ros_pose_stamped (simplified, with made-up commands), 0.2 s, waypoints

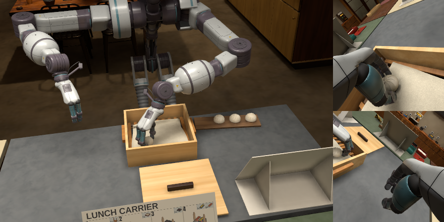R 641 -467 204, 0 0 -100, 98 20 0, 24, tips 21 35 153, 30 80 155, 6 80 154. L 723 -161 63, -1 0 -100, -71 70 0, 45, tips 21 -23 153, 30 -89 154, 6 -87 154. Base. Camera 2046 -291 1125, -82 14 -56, 20 98 -4
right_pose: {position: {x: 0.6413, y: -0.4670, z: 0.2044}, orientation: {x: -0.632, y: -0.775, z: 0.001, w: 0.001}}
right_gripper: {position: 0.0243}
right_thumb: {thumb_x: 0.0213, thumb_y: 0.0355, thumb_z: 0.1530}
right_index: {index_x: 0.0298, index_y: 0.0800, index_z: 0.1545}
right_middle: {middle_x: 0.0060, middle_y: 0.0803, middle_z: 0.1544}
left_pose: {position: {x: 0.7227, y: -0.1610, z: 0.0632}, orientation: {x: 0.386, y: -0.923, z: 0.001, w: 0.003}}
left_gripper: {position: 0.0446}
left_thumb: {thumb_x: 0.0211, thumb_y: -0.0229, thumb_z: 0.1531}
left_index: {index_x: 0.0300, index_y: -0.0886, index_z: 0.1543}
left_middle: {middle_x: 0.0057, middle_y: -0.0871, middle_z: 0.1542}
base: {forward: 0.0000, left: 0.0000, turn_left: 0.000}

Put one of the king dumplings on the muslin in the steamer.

right_pose: {position: {x: 0.6412, y: -0.4669, z: 0.2042}, orientation: {x: -0.632, y: -0.775, z: 0.001, w: 0.001}}
right_thumb: {thumb_x: 0.0212, thumb_y: 0.0362, thumb_z: 0.1533}
right_index: {index_x: 0.0299, index_y: 0.0799, index_z: 0.1546}
right_middle: {middle_x: 0.0060, middle_y: 0.0809, middle_z: 0.1542}
left_pose: {position: {x: 0.7227, y: -0.1610, z: 0.0572}, orientation: {x: 0.386, y: -0.922, z: 0.001, w: 0.003}}
left_gripper: {position: 0.0300}
left_thumb: {thumb_x: 0.0213, thumb_y: -0.0272, thumb_z: 0.1526}
left_index: {index_x: 0.0299, index_y: -0.0850, index_z: 0.1536}
left_middle: {middle_x: 0.0057, middle_y: -0.0861, middle_z: 0.1540}
